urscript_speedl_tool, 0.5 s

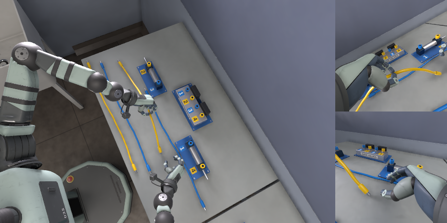R 60 959 89, -28 72 64, 91 -1 41, 29, tips 13 18 104, 20 60 105, 5 60 105, -8 34 56. L -32 873 274, 20 90 -39, -89 0 -46, 0, tips 14 -30 92, 16 -44 92, 6 -39 52, -8 -37 47. Base. Camera 1009, 4 95 31, 100 -5 0

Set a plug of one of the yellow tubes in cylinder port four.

speedl(in_tool([0.058, -0.048, 0.099, -0.06, -0.01, 0.09]), a=5) # right
rq_move(161) # right
set_thumb([0.000, 0.000, 0.000]) # right
set_index([0.000, 0.000, 0.000]) # right
set_middle([0.000, 0.000, 0.000]) # right
set_ring([0.000, 0.000, 0.000]) # right
speedl(in_tool([-0.001, 0.000, 0.000, 0.00, 0.00, 0.00]), a=5) # left
rq_move(255) # left
set_thumb([0.000, 0.000, 0.000]) # left
set_index([0.000, 0.000, 0.000]) # left
set_middle([0.000, 0.000, 0.000]) # left
set_ring([0.000, 0.000, 0.000]) # left
set_base([0.000, 0.000, 0.000])
